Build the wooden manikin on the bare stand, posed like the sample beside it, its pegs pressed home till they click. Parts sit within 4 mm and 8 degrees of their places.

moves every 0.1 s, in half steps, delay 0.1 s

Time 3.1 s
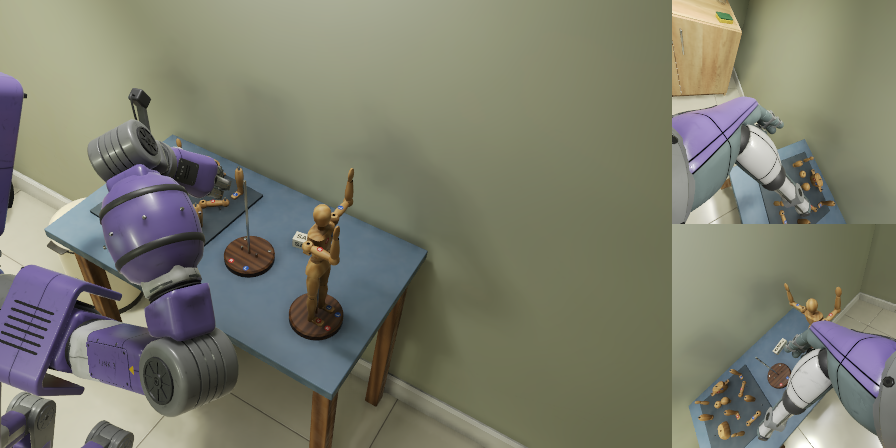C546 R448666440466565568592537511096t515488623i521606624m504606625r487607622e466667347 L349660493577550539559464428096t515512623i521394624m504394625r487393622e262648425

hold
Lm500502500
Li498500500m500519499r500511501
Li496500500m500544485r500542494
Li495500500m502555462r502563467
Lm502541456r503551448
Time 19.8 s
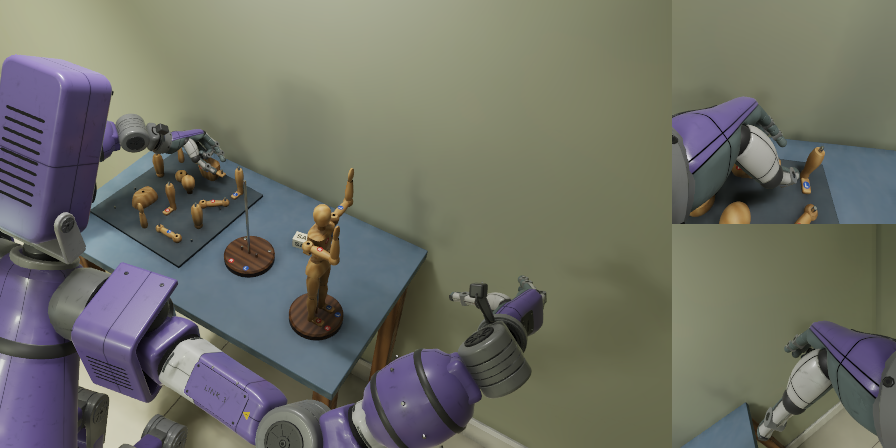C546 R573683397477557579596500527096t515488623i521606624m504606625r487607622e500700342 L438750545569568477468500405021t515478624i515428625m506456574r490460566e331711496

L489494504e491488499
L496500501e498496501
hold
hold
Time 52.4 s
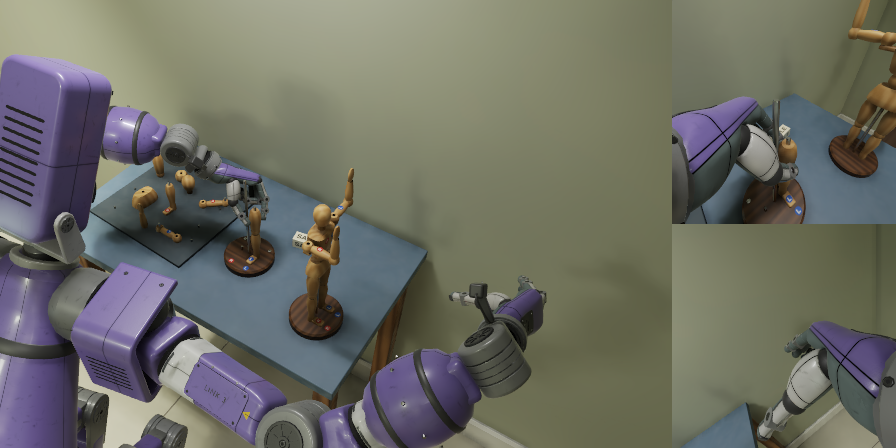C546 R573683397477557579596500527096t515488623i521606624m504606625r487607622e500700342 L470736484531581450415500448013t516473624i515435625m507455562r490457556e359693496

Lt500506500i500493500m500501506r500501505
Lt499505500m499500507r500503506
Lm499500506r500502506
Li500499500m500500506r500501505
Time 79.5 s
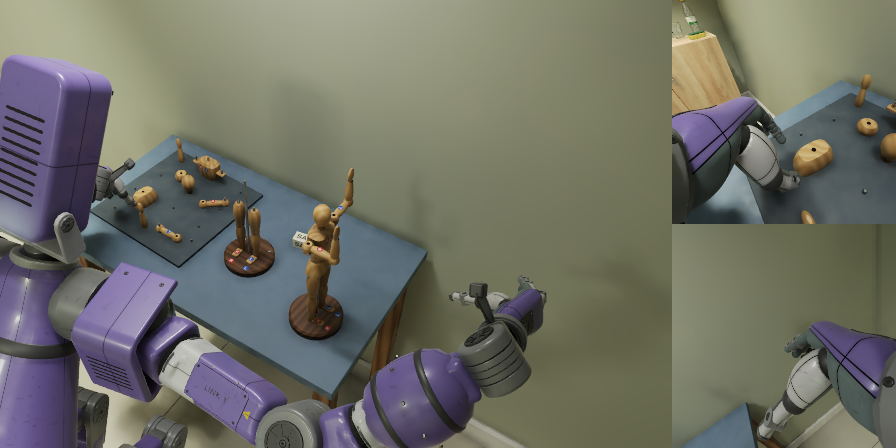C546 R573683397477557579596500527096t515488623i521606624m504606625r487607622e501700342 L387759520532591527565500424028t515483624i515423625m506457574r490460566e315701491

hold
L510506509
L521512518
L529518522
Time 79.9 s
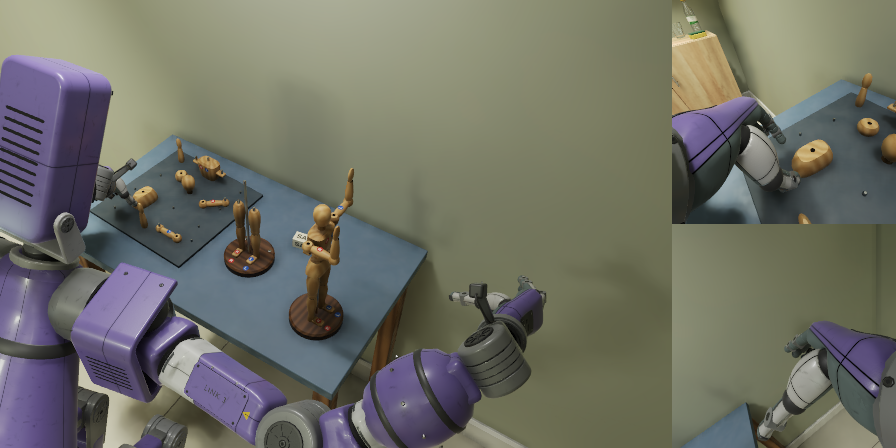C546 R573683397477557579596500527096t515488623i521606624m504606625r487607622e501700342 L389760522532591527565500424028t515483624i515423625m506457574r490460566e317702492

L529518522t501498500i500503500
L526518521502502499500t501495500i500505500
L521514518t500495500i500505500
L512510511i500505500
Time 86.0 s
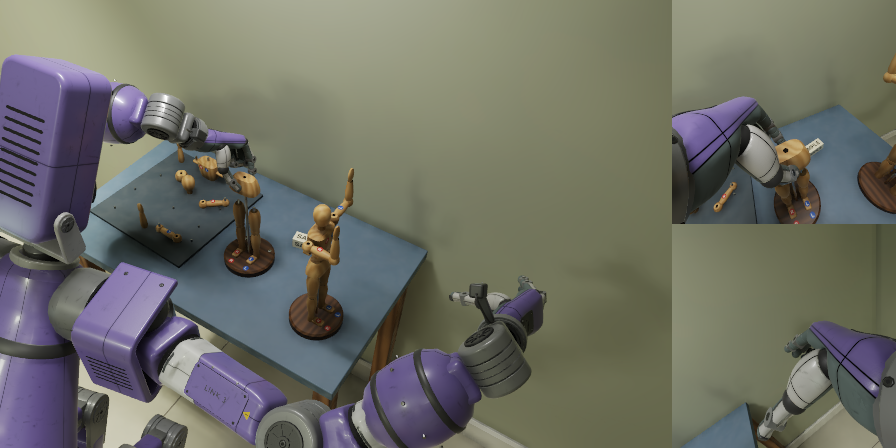C546 R573683397477557579596500527096t515488623i521606624m504606625r487607622e501700342 L465713486534591474441499420017t516475624i515432625m507455562r489457556e361684493

L500538500
L500538500e495512504
L500526500t500486497
L500518500
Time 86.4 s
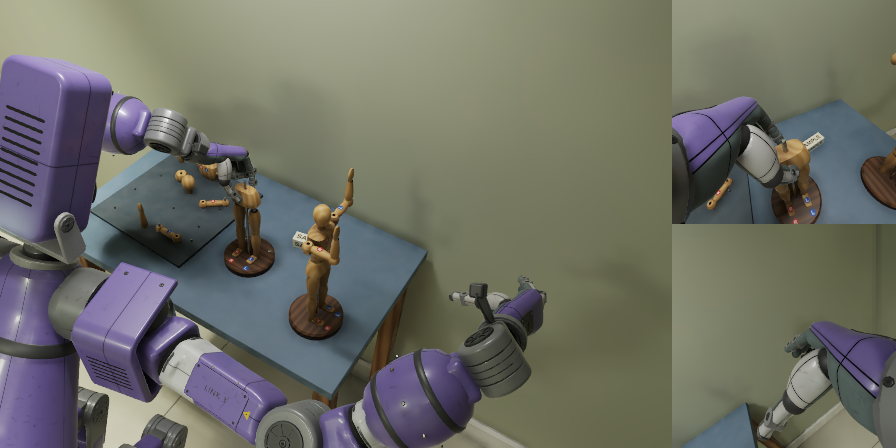C546 R573683397477557579596500527096t515488623i521606624m504606625r487607622e501700342 L465721487534591475441499420017t517476624i515432625m507455562r489457556e360688495

L500516500
L500514500
L498514501500500500500
hold
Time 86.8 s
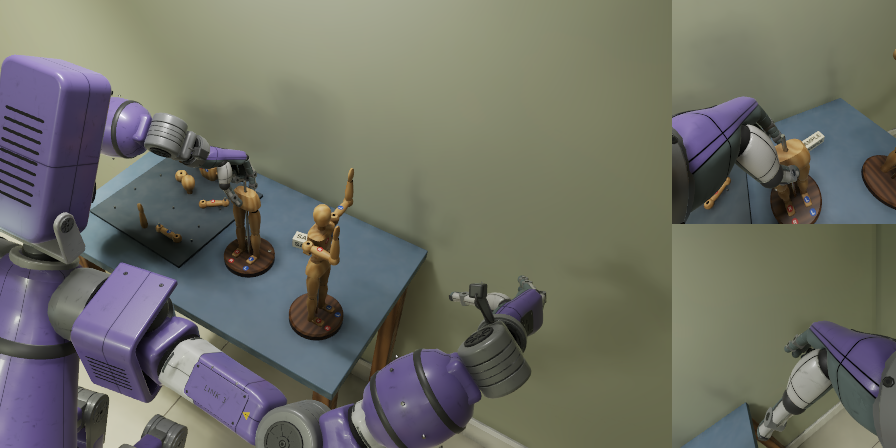C546 R573683397477557579596500527096t515488623i521606624m504606625r487607622e501700342 L465723487534590475441500420017t517476624i515433625m507455562r489457556e360689495

hold
hold
L500502500t498486497
L500494500
hold
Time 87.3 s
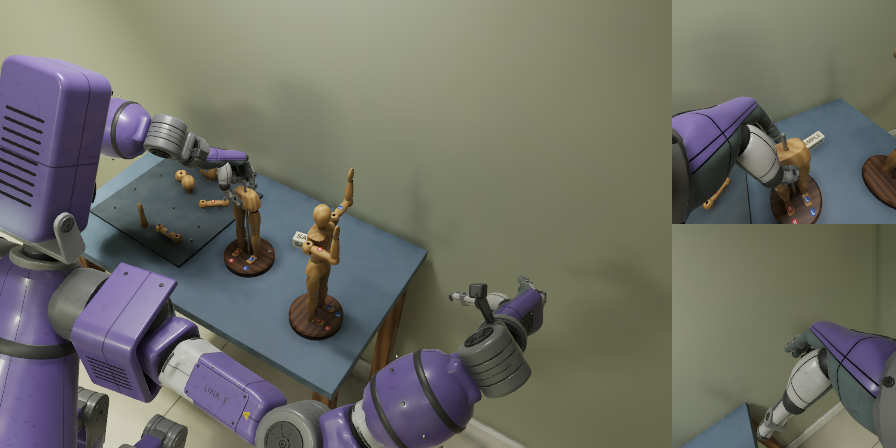C546 R573683397477557579596500527096t515488623i521606624m504606625r487607622e501700342 L465723487534590475441500420017t517476624i515433625m507455562r489457556e360689495

hold
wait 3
L498498501
hold
hold
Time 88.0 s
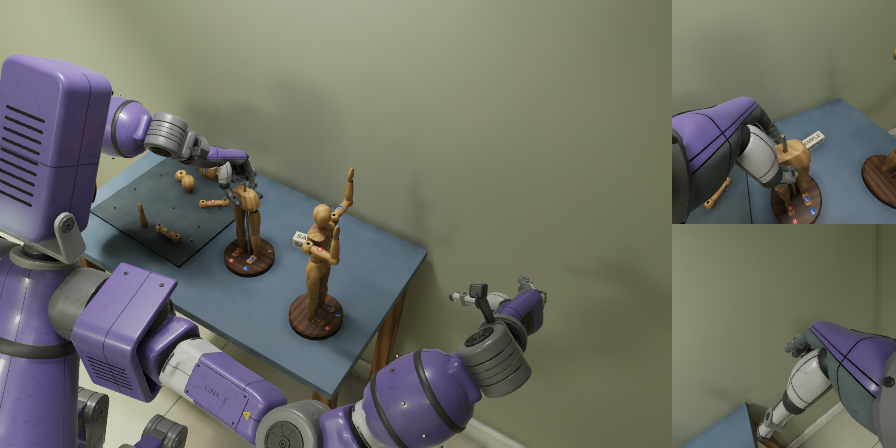C546 R573683397477557579596500527096t515488623i521606624m504606625r487607622e501700342 L465722486534591475441500420017t515476624i515433625m507455562r489457556e360689495

L501502502
L501506502
L501510502
L500510500
L500506500501498502500
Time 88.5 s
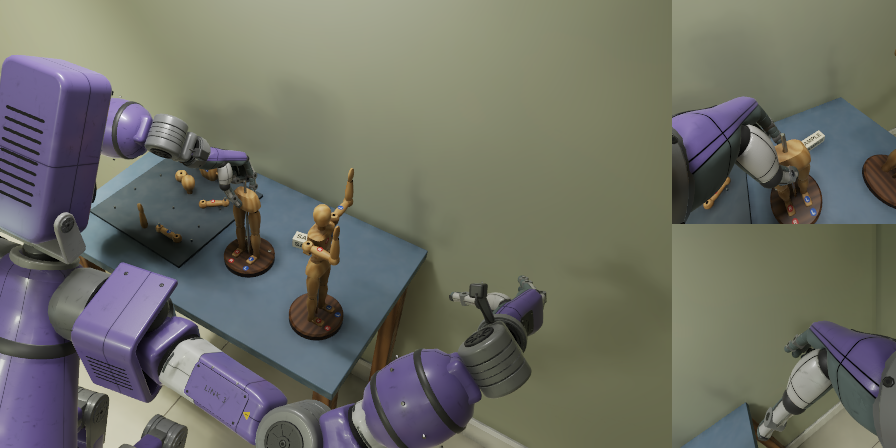C546 R573683397477557579596500527096t515488623i521606624m504606625r487607622e501700342 L465724487534591475441500420017t515476624i515433625m507455562r489457556e360690495

L500504500
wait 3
Lt500493499i501507499
Lt501500500i500501500
Lt500501500i500499500
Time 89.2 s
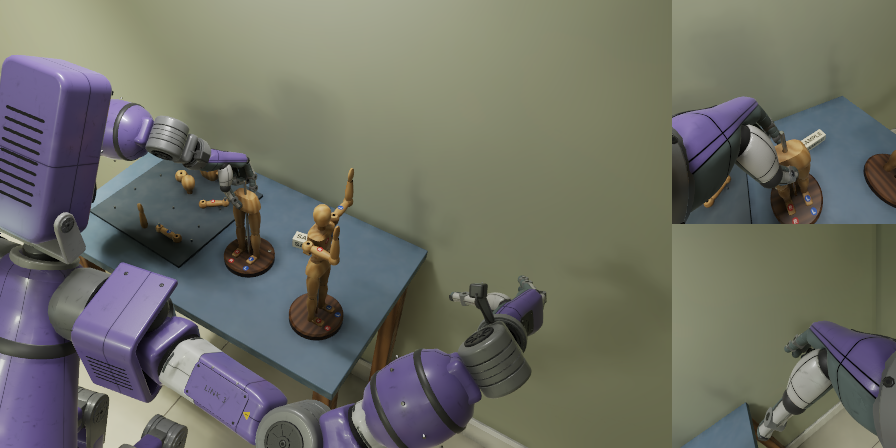C546 R573683397477557579596500527096t515488623i521606624m504606625r487607622e501700342 L465724487533591475441499419018t515476624i515433625m507455562r489457556e361690495

Lt500501500i500498500
Lt500502500i500498500
Lt500502500i500498500
Lt500506500i500493500m500501504r500501504
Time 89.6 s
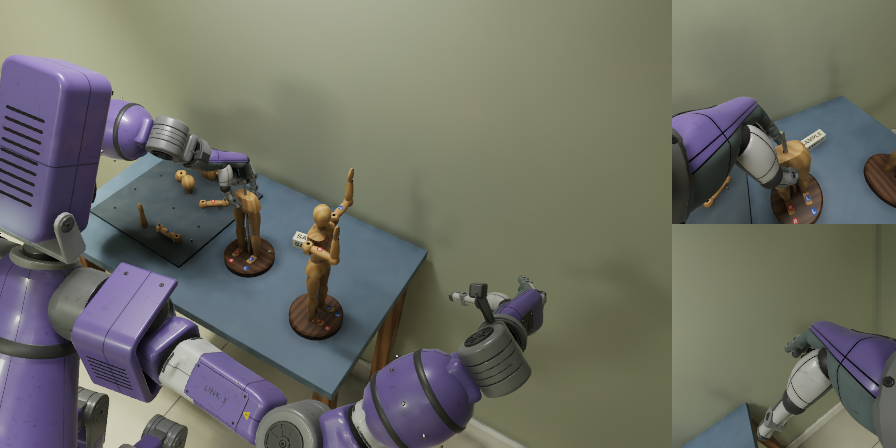C546 R573683397477557579596500527096t515488623i521606624m504606625r487607622e501700342 L465724487533591475441499419021t515479624i515430626m507455562r489457556e361690495

Lt500504500m500502507r500501505
Lm500502507r501501505
Lm500500507r501501505
Lr500501505
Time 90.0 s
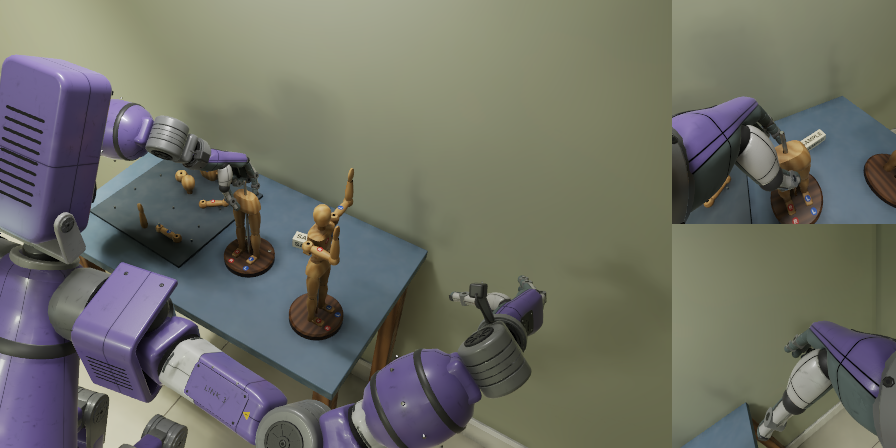C546 R573683397477557579596500527096t515488623i521606624m504606625r487607622e501700342 L465724487533591475441499419028t515483624i515424626m507457569r490458560e361690495

Lm500500503r500501504
Lm500500502
hold
L491492505
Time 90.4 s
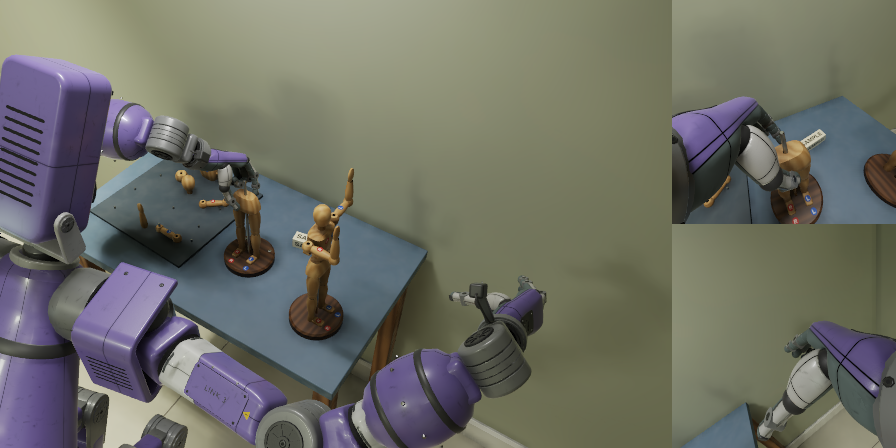C546 R573683397477557579596500527096t515488623i521606624m504606625r487607622e501700342 L465724487533591475441499419028t515483624i515423626m507457574r490460566e361690495

L478476516
L460468532499500498500t500501500i500499500
L447470550497500497500
L437492564497498497500e427510508
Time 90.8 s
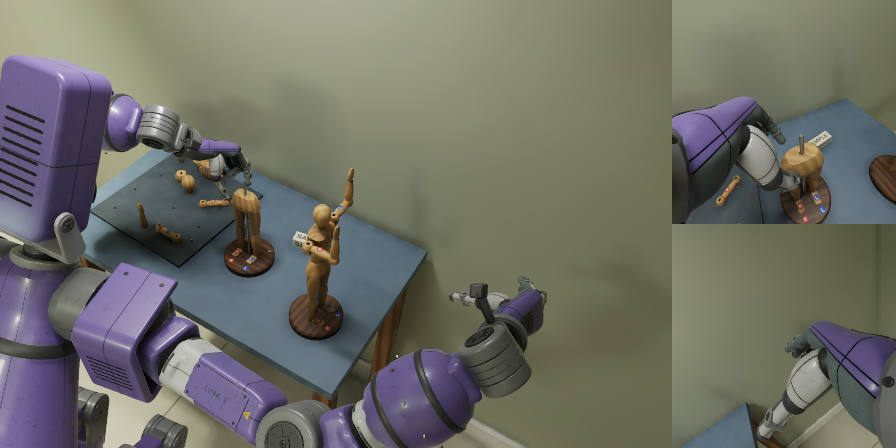C546 R573683397477557579596500527096t515488623i521606624m504606625r487607622e501700342 L459719491534591475441500419029t515483624i515423626m507456574r490460566e356689495

L434516573496496495500e424524507
L436536574496496493500e425536504
L435542577495496491500
L434542579495494491500
